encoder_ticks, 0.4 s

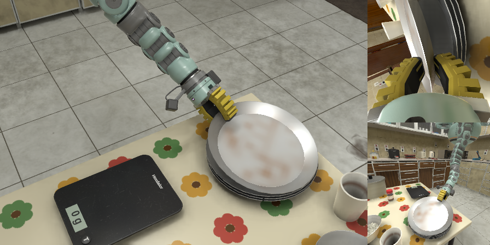R joints -36 1 12 9 -77 -8 38, 633 -81 73, 81 -27 -53, -50 17 -85, 16. Torso joints 708. Camera 768 -770 726, -23 68 -70, 94 33 1
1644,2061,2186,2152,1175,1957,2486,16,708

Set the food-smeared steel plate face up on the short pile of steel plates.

1670,2041,2170,2179,1229,1945,2401,14,708
